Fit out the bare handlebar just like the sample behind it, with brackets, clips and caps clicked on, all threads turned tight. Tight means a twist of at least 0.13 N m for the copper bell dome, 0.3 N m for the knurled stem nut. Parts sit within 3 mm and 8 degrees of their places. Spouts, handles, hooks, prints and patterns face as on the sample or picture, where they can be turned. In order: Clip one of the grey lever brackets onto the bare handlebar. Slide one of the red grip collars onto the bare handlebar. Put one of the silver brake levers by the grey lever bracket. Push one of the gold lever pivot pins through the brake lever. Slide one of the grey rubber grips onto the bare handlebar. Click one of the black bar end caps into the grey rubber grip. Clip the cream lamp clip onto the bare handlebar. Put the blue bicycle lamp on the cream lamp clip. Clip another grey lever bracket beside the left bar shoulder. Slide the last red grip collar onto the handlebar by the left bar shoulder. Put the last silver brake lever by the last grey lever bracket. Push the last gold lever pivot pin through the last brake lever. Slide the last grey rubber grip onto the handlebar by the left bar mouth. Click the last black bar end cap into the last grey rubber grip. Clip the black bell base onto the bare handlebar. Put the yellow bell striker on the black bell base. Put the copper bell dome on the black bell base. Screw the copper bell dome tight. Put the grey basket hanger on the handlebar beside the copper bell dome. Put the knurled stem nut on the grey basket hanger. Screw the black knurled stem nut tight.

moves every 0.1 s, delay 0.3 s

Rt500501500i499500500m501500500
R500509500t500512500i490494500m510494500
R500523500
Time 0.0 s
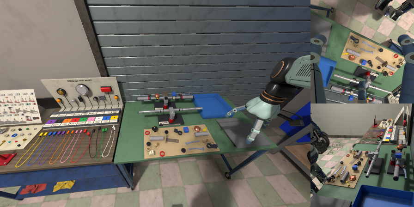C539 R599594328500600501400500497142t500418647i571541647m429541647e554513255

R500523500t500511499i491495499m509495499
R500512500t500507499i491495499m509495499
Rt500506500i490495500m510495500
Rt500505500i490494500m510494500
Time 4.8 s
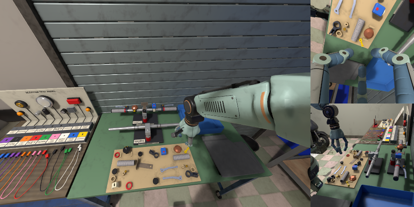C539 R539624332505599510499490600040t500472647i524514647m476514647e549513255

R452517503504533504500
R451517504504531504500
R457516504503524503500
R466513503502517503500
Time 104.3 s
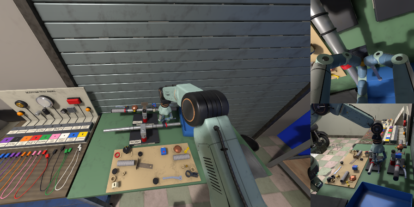C539 R516653389503600500569498573006t500489630i511506630m492505630e533553313

R501511500
R500514500
R500515500
R500508500
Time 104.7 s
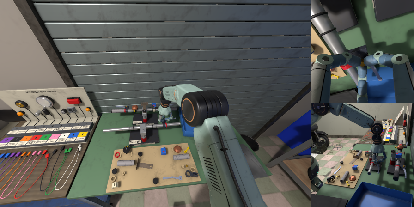C539 R516653389503600501569498573005t500489630i511506630m492505630e533554313

R500501500
R500499500
hold
hold
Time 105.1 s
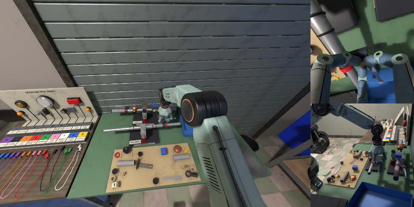C539 R516655389503600500569498573006t500489630i511506630m492505631e533554313

Rt500508494i488492491m511494492
Rt500503498i496497497m504498498
Rt500499500i501500500m499500500
Rt500497500i502501500m498501500
Rt500495500i504502500m496502500
hold
Rt500498500
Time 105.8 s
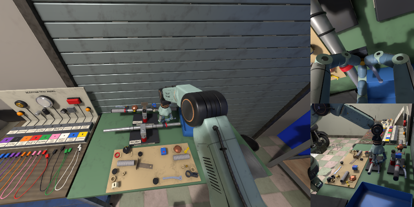C539 R516655389503600500569498573009t500487631i512507631m491506632e533554313

Rt500499500m497502500
R500498500t500499501i500501501m497502501
R500486500i500501501
R500475500t500499501
R500480499i501500500
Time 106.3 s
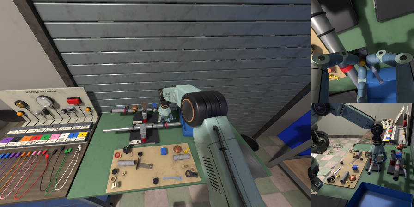C539 R516655389503600500569498573017t500483631i515508631m487508632e533554313

Rm499500500
hold
hold
R500501501500500501500t500505500i496498500m504498500
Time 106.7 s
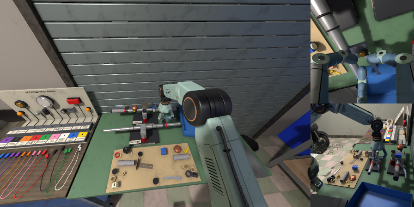C539 R516648389503600500569498573020t500482632i515509632m485509632e534551311

R501502501500500502500
R501502501500500502500m504498500
R501502500t500504500i496498500m504497500
R500502500500500501500t500504500i496498500m504497500
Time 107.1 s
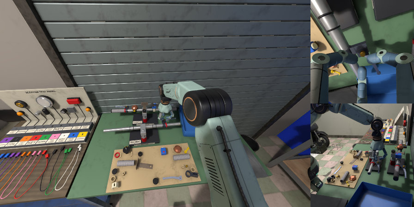C539 R516647389503600500569498573020t500482632i516509632m484509632e534551311

R500501500t500504500i496498500m504497500
Rt500504500i496498500m505498500
Rt500504500i496498500m505498500
Rt500505500i496498500m505498500
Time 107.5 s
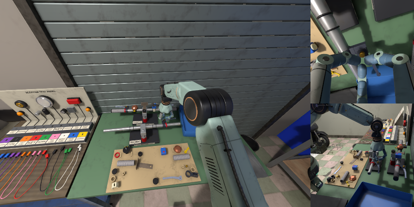C539 R516648389500600500569500573007t500489632i511506632m490506633e534551311

R500502499i496497500
R500505499t500503498i497498498m504497497
R500508499t500504498i496497497m505496496
R500510500t500504497i495497496
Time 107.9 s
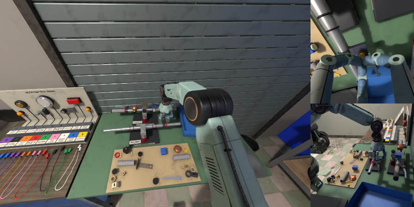C539 R516648389500600500569500573000t500493633i507505633m493504634e534551311

R500512500
R500513500
R500514500t500506496i493495495m508495494
R500515500t500510493i487492490m514491489
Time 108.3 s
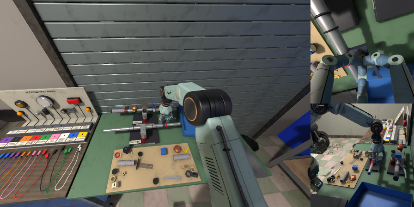C539 R516652389500600500569500573000t500493634i507504634m494504634e534552312

R500514500t500515490i481489484m519489483
Rm518489485
Ri483490486
hold
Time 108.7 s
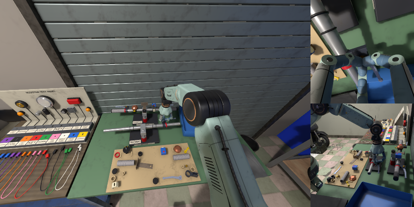C539 R516654390500600501569500573000t500494631i506504631m495504632e534553313

R500512500
R500506500
R500500500
R500499500t500513491
hold
Ri483489485
hold
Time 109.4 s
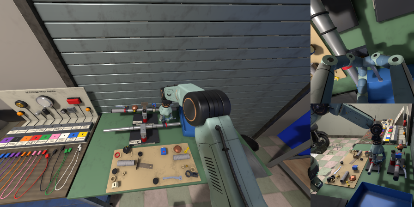C539 R516653389500600500569500573000t500495632i506504632m495504632e534553312

R500499500i483490485
R500493500t500506493i489493490m511493489
R500485500t500494499i501500497m498500497
R500481500t500486500i510506500m489506499
R500483500t500487501i511507501m488507500
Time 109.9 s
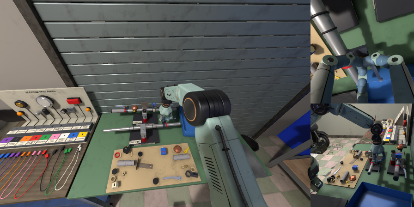C539 R516653389500600500569500573000t500495632i506504632m495504633e534553312

R500490500
Rm495503501
hold
hold
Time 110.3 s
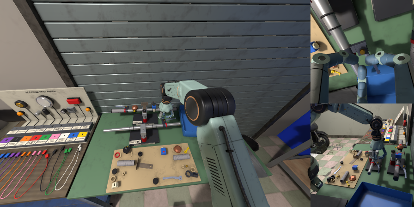C539 R516645389500600500569500573018t500482632i514508632m486508631e535550310

R502503487500486500500t500495500i505503500m495503500
R505505474500473501500t500489500i510505500m491505500
R506504470500467501500
R506504473501466501500
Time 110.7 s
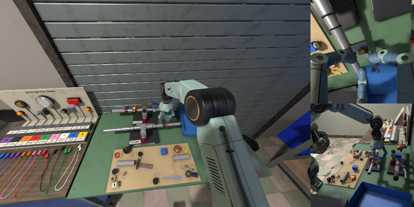C539 R516645388500600500567500574024t500480632i517510632m483510632e535550310

R505504477501466501500
R505505479500466501500
R505505480500466500500
R504505481501466500500
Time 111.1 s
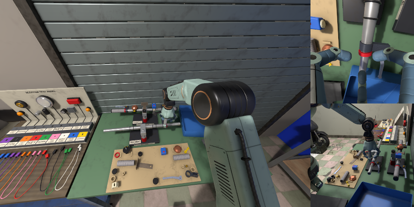C539 R518647376499600501524499597044t500469632i526515632m474515632e537541304

R504506482501466501500
R505506483501466501500
R505507484501466500500
R505507484501466500500
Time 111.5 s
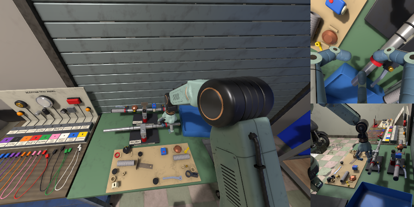C539 R520650368498600502473498596045t500469632i527515632m474515632e538536299

R505508484501466500500
R506507485502466501500
R506507485502466501500
R506508485502466500500
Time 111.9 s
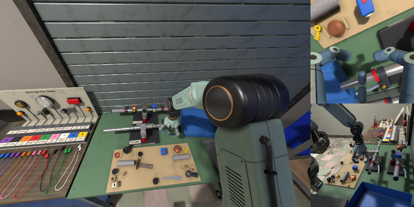C539 R523653361496600502429496570045t500469632i527515632m474515632e539533296

R505508485502466500500
R505508485502466500500
R506509484502466500500
R506509483502466500500
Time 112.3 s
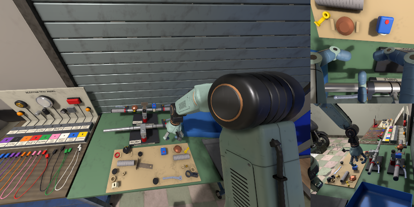C539 R525656354495600503404494526045t500469632i527515632m474515632e541531293

R506509483503466500500
R506509483503466500500
R507509482503466500500
R507510481503466499500
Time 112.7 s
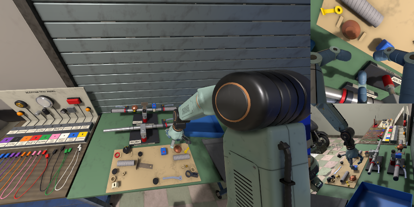C539 R527660347493600503403494475045t500469632i527515632m474515632e542530292

R507511480503466499500
R508513479503467500500
R507518480502472500500
R506520483502478500500
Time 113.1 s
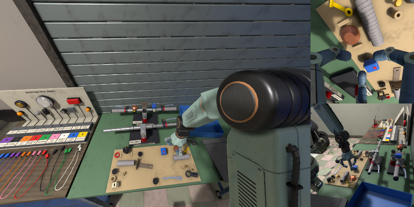C539 R530664339492600504428497430045t500469632i527515632m474515632e543529290

R504513490501487500500
R502504497
hold
hold
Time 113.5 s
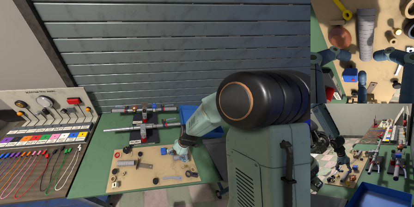C539 R533672331490599505459500409045t500469632i527515632m474515632e544530292

R492511498
R485522495500501499500
R489524496
R496520499
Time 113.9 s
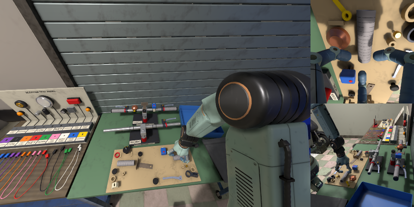C539 R533672331490599504461500408045t500469632i527515632m474515632e545530293

R500512500
hold
Rt500499501
Rm500500501
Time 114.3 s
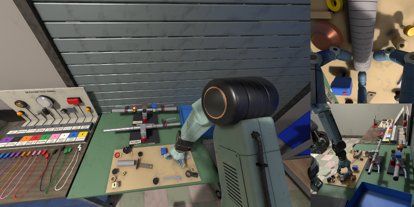C539 R529681330491600504460500408045t500469632i527515632m474515632e541536299

Rt500503501i496498501m504498501
hold
Rt500506500i496498500m505497500
Rt500501500i499500500m501499500
Rt500504498i495497497m505497497
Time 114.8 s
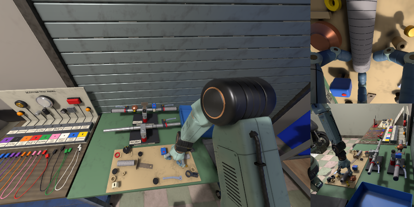C539 R529682330492600505460501408044t500470632i526515632m474515633e541537300

Rt500508496i488493493m511494493
Rt500513493i483490488m517491488
Ri485490490m513492491
Rt500511495i489490493m507496497
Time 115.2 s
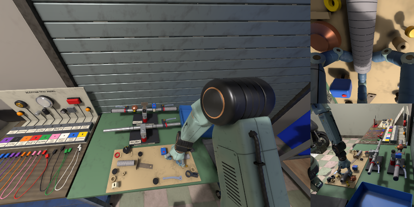C539 R529682330491600504460501408035t500474632i523513633m478512632e541537300

Rt500507498i496491499m499501504
Rt500504499i500493502m494504507
R496500500t500502499i503494502m493505505
R492500499t500501499i503494501m494504504
